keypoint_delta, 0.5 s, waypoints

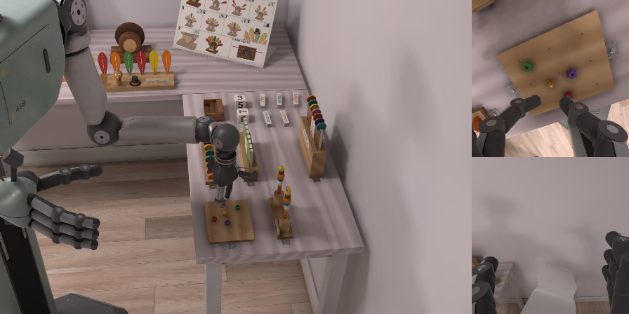R -217 683 693, 98 18 13, 14 -2 -99, 126, tips 0 -75 145, 23 74 147, 0 74 147, -23 74 147. L 0 1252 1291, 0 100 0, -35 0 -94, 22, tips 0 20 145, 23 -102 129, 0 -19 147, -23 -101 131. Base. Camera 1334, 2 64 76, 100 -3 0

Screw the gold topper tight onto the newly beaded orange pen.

R500500500501500501501500501 L501548502496500497506500502t500498500i500501501m500501500r500498498 B500500500
